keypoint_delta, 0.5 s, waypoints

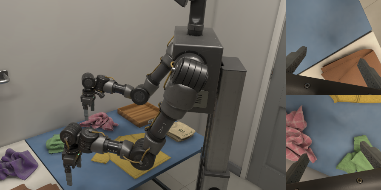R -281 789 1443, 0 100 0, -12 0 -99, 110. L -271 843 984, 0 100 0, -12 0 -99, 110. Base. Camera 1755, 2 41 91, 100 -4 0

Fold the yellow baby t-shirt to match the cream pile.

R581520508508501458493501542 L582509543494499542506500459 B500500500
